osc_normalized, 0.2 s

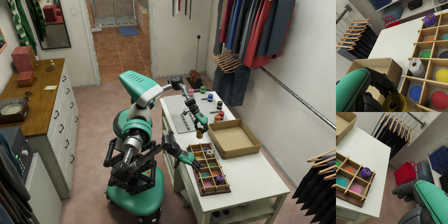R 378 -491 285, 0 0 -100, 100 0 0, 96, tips 15 -12 123, 21 106 124, 4 106 125, -13 107 122, -28 104 102. L 500 -62 174, 0 1 -100, -84 54 1, 36, tips 15 -19 125, 24 -71 125, 6 -71 125, -10 -40 65, -21 -39 59. Base. Camera 292 -1344 1293, -1 80 -60, 100 2 0

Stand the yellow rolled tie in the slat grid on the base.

[0.000, 0.000, 0.000, 0.000, 0.000, 0.000, -1.00, 0.000, 0.000, 0.000, 0.000, 0.000, 0.000, 0.000, 0.000, 0.000, 0.000, 0.000, 0.000, 0.000, 0.000, 0.000, -0.024, -0.317, -0.025, 0.002, -0.004, -0.185, 0.30, 0.000, 0.000, 0.000, 0.000, 0.000, 0.000, 0.000, 0.000, 0.000, 0.000, 0.000, 0.000, 0.000, 0.000, 0.000, 0.000, 0.000, 0.000]
